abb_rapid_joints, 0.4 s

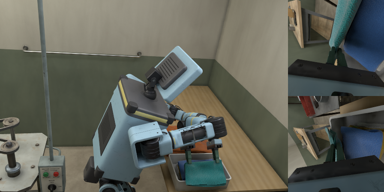R joints 123 -2 -122 109 105 -101 102, 334 -113 946, 1 -72 -69, -2 69 -72, 7. L joints 77 9 -62 82 78 -64 58, 500 -127 951, -1 -73 -69, 1 69 -73, 9. Torso joints 461. Base. Camera -277 -1183 1981, 23 85 -47, 97 -21 11
T_ROB_R: MoveAbsJ [123.1,-1.7,-121.6,108.7,104.7,-100.8,101.6], vmax, fine, tool0;
T_ROB_R: g_MoveTo 6.6;
T_ROB_L: MoveAbsJ [77.3,8.7,-62.1,82.3,77.8,-63.8,57.6], vmax, fine, tool0;
T_ROB_L: g_MoveTo 8.7;
Set_torso [461.4];
Set_base [0.0,0.0,0.0];

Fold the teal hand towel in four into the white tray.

T_ROB_R: MoveAbsJ [120.1,-6.9,-121.0,102.4,105.0,-101.5,101.5], vmax, fine, tool0;
T_ROB_R: g_MoveTo 5.8;
T_ROB_L: MoveAbsJ [74.8,13.4,-61.0,85.3,79.1,-64.1,55.0], vmax, fine, tool0;
T_ROB_L: g_MoveTo 5.8;
Set_base [0.0,0.1,0.0];
